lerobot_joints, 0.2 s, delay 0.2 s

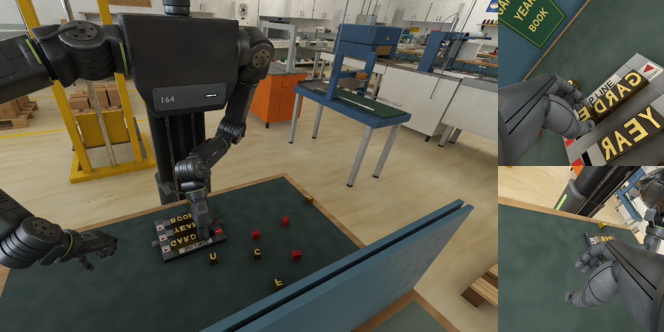R joints 57 74 -108 106 109 -53 -115, 251 -305 929, 0 0 -100, -61 79 0, 37, tips 12 15 104, 20 65 106, 6 64 105, -8 34 55, -18 33 50. L joints -21 -1 -50 108 -41 -74 48, 253 -40 897, -9 5 -99, -100 1 10, 19, tips 13 -22 104, 20 -54 105, 5 -54 105, -9 -35 47, -18 -35 42. Torso joints 924. Base. Camera 751 -171 1474, -73 42 -54, 46 88 5
{"right_j1.pos": 56.8, "right_j2.pos": 74.1, "right_j3.pos": -107.7, "right_j4.pos": 106.1, "right_j5.pos": 109.5, "right_j6.pos": -52.9, "right_j7.pos": -115.2, "right_grip.pos": 46, "right_thumb_x.pos": 12.2, "right_thumb_y.pos": 14.7, "right_thumb_z.pos": 104.4, "right_index_x.pos": 20.3, "right_index_y.pos": 64.6, "right_index_z.pos": 105.6, "right_middle_x.pos": 5.8, "right_middle_y.pos": 64.0, "right_middle_z.pos": 104.9, "right_ring_x.pos": -8.4, "right_ring_y.pos": 33.6, "right_ring_z.pos": 55.2, "right_little_x.pos": -17.7, "right_little_y.pos": 33.3, "right_little_z.pos": 49.6, "left_j1.pos": -21.1, "left_j2.pos": -0.6, "left_j3.pos": -49.8, "left_j4.pos": 107.7, "left_j5.pos": -41.1, "left_j6.pos": -73.7, "left_j7.pos": 47.7, "left_grip.pos": 24, "left_thumb_x.pos": 13.1, "left_thumb_y.pos": -22.1, "left_thumb_z.pos": 104.1, "left_index_x.pos": 19.6, "left_index_y.pos": -54.0, "left_index_z.pos": 105.0, "left_middle_x.pos": 5.3, "left_middle_y.pos": -53.9, "left_middle_z.pos": 105.4, "left_ring_x.pos": -8.5, "left_ring_y.pos": -35.4, "left_ring_z.pos": 47.1, "left_little_x.pos": -18.3, "left_little_y.pos": -35.4, "left_little_z.pos": 42.4, "t1.pos": 923.6, "forward.pos": 0.0, "left.pos": 0.0, "turn_left.pos": 0.0}

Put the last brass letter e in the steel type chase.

{"right_j1.pos": 56.8, "right_j2.pos": 74.1, "right_j3.pos": -107.7, "right_j4.pos": 106.0, "right_j5.pos": 109.5, "right_j6.pos": -52.9, "right_j7.pos": -115.2, "right_grip.pos": 46, "right_thumb_x.pos": 12.3, "right_thumb_y.pos": 14.6, "right_thumb_z.pos": 104.4, "right_index_x.pos": 20.3, "right_index_y.pos": 65.0, "right_index_z.pos": 105.5, "right_middle_x.pos": 5.7, "right_middle_y.pos": 63.8, "right_middle_z.pos": 104.9, "right_ring_x.pos": -8.4, "right_ring_y.pos": 33.6, "right_ring_z.pos": 55.2, "right_little_x.pos": -17.5, "right_little_y.pos": 33.3, "right_little_z.pos": 49.1, "left_j1.pos": -22.4, "left_j2.pos": 0.6, "left_j3.pos": -52.0, "left_j4.pos": 105.0, "left_j5.pos": -48.2, "left_j6.pos": -68.7, "left_j7.pos": 54.2, "left_grip.pos": 5, "left_thumb_x.pos": 13.1, "left_thumb_y.pos": -37.0, "left_thumb_z.pos": 100.1, "left_index_x.pos": 18.7, "left_index_y.pos": -46.7, "left_index_z.pos": 102.5, "left_middle_x.pos": 5.3, "left_middle_y.pos": -46.8, "left_middle_z.pos": 101.4, "left_ring_x.pos": -8.6, "left_ring_y.pos": -35.6, "left_ring_z.pos": 47.0, "left_little_x.pos": -17.8, "left_little_y.pos": -34.9, "left_little_z.pos": 42.6, "t1.pos": 923.6, "forward.pos": 0.0, "left.pos": 0.0, "turn_left.pos": 0.0}
